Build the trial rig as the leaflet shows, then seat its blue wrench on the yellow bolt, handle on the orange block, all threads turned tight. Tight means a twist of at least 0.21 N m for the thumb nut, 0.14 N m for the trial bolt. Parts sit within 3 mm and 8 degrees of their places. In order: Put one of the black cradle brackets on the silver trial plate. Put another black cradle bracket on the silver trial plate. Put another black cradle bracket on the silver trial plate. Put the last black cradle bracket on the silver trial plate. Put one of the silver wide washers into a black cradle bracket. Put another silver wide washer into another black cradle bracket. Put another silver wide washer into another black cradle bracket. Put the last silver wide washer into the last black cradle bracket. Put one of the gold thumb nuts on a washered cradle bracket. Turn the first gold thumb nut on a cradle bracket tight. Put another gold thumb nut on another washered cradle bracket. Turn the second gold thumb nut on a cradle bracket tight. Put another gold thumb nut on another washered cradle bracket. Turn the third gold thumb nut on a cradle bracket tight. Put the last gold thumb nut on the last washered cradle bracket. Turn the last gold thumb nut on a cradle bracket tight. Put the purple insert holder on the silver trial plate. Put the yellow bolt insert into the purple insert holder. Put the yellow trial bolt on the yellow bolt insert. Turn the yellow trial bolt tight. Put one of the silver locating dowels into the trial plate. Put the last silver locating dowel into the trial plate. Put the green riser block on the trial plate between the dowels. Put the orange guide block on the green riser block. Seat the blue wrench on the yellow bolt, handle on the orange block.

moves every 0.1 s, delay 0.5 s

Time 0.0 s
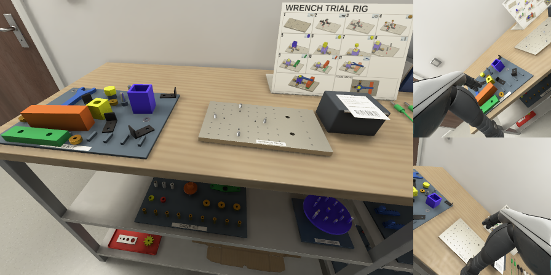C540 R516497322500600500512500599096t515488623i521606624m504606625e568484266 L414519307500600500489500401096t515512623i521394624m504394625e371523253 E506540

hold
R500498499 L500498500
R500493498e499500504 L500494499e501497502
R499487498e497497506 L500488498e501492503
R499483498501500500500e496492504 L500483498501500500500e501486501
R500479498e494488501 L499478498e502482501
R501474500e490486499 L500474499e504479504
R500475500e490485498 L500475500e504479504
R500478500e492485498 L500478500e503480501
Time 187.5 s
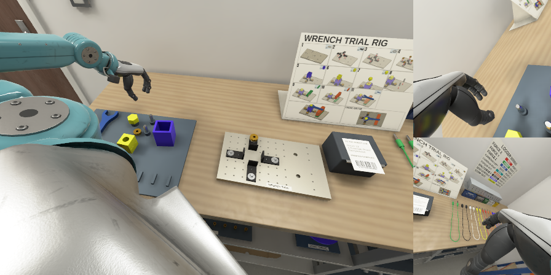C550 R638544255500600501577500564096t515488623i521606624m504606625e603501167 L440601386502600504456504410036t515478624i524428626m506428625e392528305 E550550

L474500483500466500500
L475500482500466500500
L475500482500466500500e498507494
L475500481500466500500e499507497
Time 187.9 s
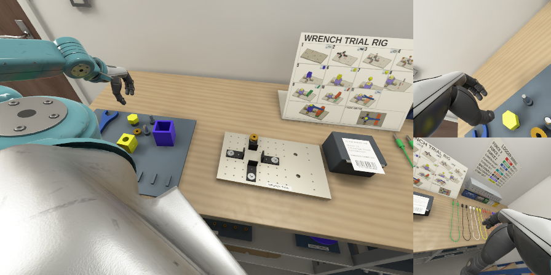C550 R638544255500600501577500564096t515488623i521606624m504606625e603501167 L429601380500600505498505400036t515478624i524428626m506428625e389531296 E550550

L475500481499467500500e500505500
L476501480499467500500e500504501
L477501480499466500500e500505503
L477501479499466500500
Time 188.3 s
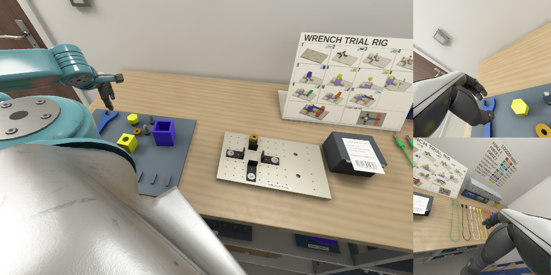C550 R638544255500600501577500564096t515488623i521606624m504606625e603501167 L418600373498600505546505412036t515478624i524428626m506428625e388534291 E550550

L477500479499466500500
L478500479499466500500e501498505
L478501479499467500500e502486507
L478501478499467500500e504477509
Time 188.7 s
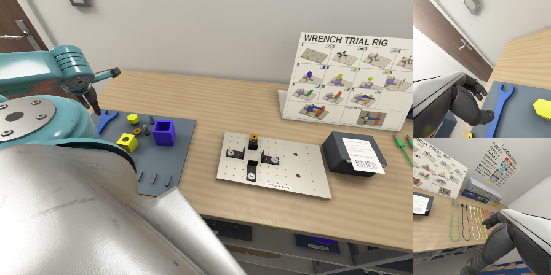C550 R638544255500600501577500564096t515488623i521606624m504606625e603501167 L407600364496600503583505444036t515478624i524428626m506428625e387536291 E550550

L478500478499466500500e505474509
L478502479500466500500e504482507
L479506480500467500500e503488506
L481517482499472500500e503494508
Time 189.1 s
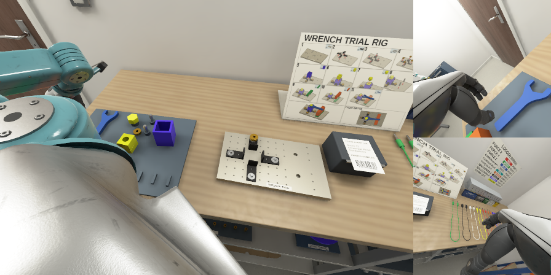C550 R638544255500600501577500564096t515488623i521606624m504606625e603501167 L397601355496600501599504490036t515478624i524428626m506428625e388534292 E550550

L486531486499479500500
L492535492500487501500
L496529497
L499518499500499500500
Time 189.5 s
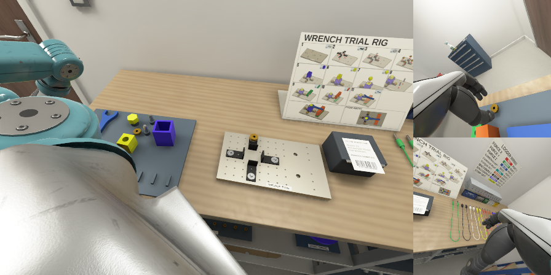C550 R638544255500600501577500564096t515488623i521606624m504606625e603501167 L388602346496600499592504539036t515478624i524428626m506428625e389526295 E550550

hold
L500501500
L500500500
hold
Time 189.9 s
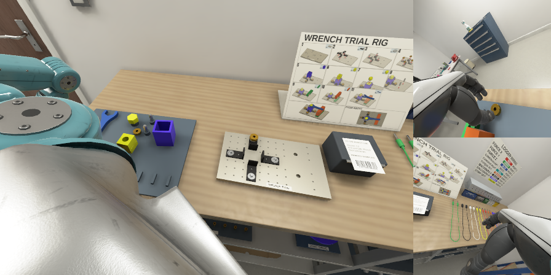C550 R638544255500600501577500564096t515488623i521606624m504606625e603501167 L384615342496600497581505558036t515478624i524428626m506428625e390529299 E550550

hold
L500507499
L500514498
L500516499
L500514500
L500508500
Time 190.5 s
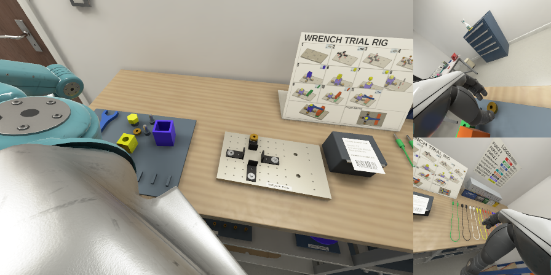C550 R638544255500600501577500564096t515488623i521606624m504606625e603501167 L384616342496600497581505558036t515478624i524428626m506428625e390530300 E550550

hold
hold
Lt500497500i500503500m500503500
Lt500495500i500506500m500509500
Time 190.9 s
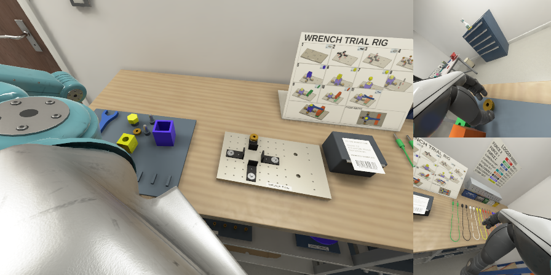C550 R638544255500600501577500564096t515488623i521606624m504606625e603501167 L384622341496600497581505558036t515478624i524428626m506428625e391531303 E550550

Lt500495500m500505500
Lt500495500i500506500m500505500
Lt500496500i500506500m500504500
Lt500498500i500504500
Lt501491497i499504498m500504498
Lt502481494i499508497m500507496
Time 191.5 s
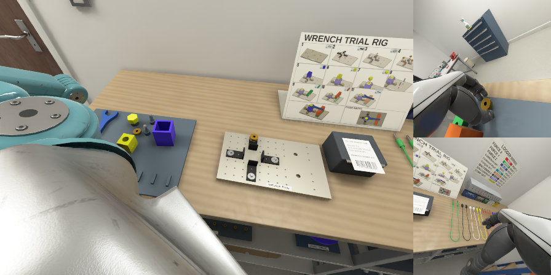C550 R638544255500600501577500564096t515488623i521606624m504606625e603501167 L384623341496600497581505558028t515475624i524432626m506433626e391532303 E550550

Lt502476492i498510496m500509495
Lt502477492i498511496m500510495
Lt502477492i498512496
Lm499510496
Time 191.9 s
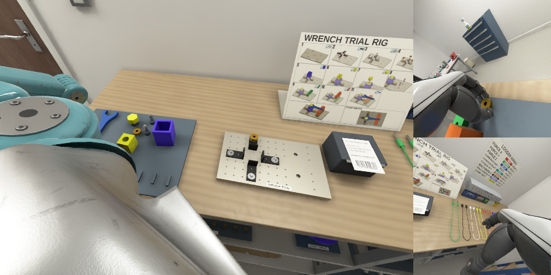C550 R638544255500600501577500564096t515488623i521606624m504606625e603501167 L384623341496600497581505558022t515473625i524436626m506436626e391532303 E550550

hold
L500498500
L500488500
L500476500e496494487
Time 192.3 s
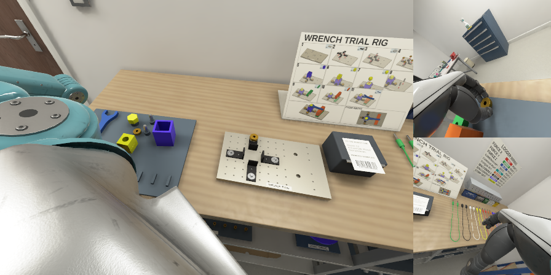C550 R638544255500600501577500564096t515488623i521606624m504606625e603501167 L384623341496600497581505558019t515471624i524436625m507436624e391532303 E550550

L502462500500501501500
L507453502500504500500
L522459508500514500500
L539472514500525500500
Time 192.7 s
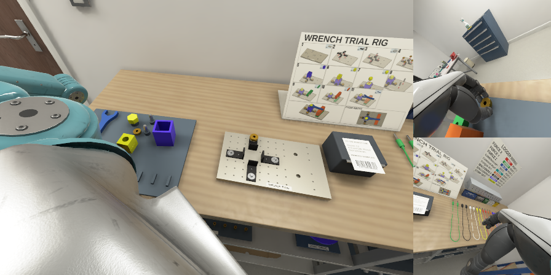C550 R638544255500600501577500564096t515488623i521606624m504606625e603501167 L384621341496600497581505558019t515470624i524437625m506436624e391531302 E550550

L550486517499531500500e504498512
L553496518499533500500e506503520
L555500518500534500500e508504524
L556501517500534500500e510505527
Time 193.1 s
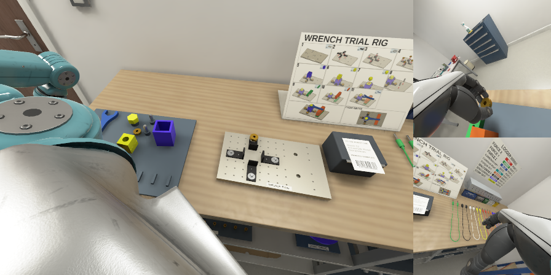C550 R638544255500600501577500564096t515488623i521606624m504606625e603501168 L388604343496600498586505550019t515470624i524437625m506436624e390525296 E550550

L557501516500533500500e512507529
L558500515500533499500e514509529
L561500513500533499500e516511531
L562500511500532499500e520512533
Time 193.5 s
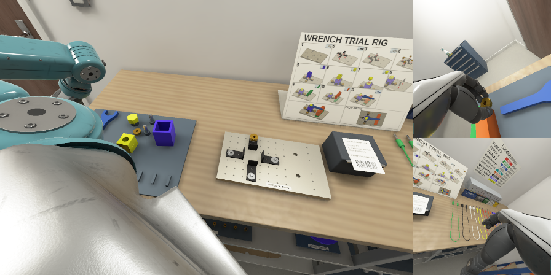C550 R638544255500600501577500564096t515488623i521606624m504606625e603501167 L410601350494600500600506505019t515470624i524437625m506436624e393525304 E550550

L563501508500531499500e522515533
L564500506500530500500
L565500503500528500500
L565500500500526499500
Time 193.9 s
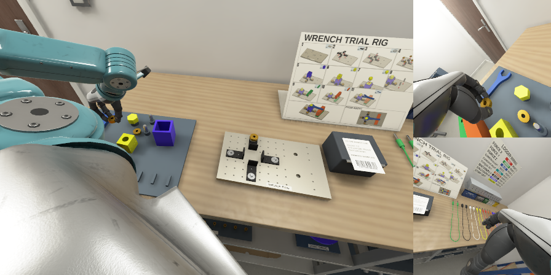C550 R638543255500600501577500564096t515488623i521606624m504606625e603501167 L435600356495600502590506457019t515470624i524437625m506436624e399528317 E550550

L565500496500524499500
L564500493500522500500
L563500490500519499500
L563500487500517499500
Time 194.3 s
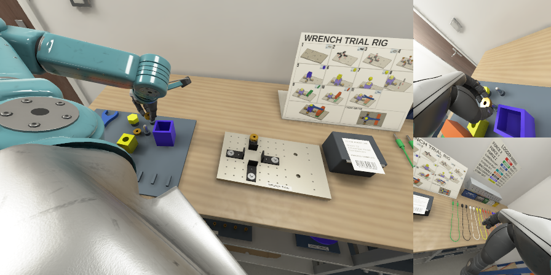C550 R638544255500600501577500564096t515488623i521606624m504606625e603501167 L463601359496600504563506422019t515470624i524437625m506436624e410536332 E550550

L562500484500515500500e557517519
L562500481500513500500e561514515
L562500478500511499500e563506510
L561501476499510499500e564494506
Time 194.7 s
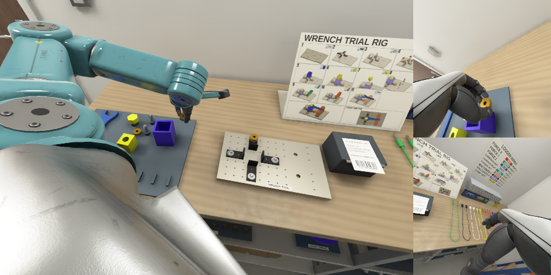C550 R638544255500600501577500564096t515488623i521606624m504606625e603501167 L490601356498600505534505406019t515470624i524437625m506436624e429545344 E550550

L559500475499508499500e566482501
L559500474500507500500e568476495
L558504473500507500500e567472488
L554511474500506499500e561475482
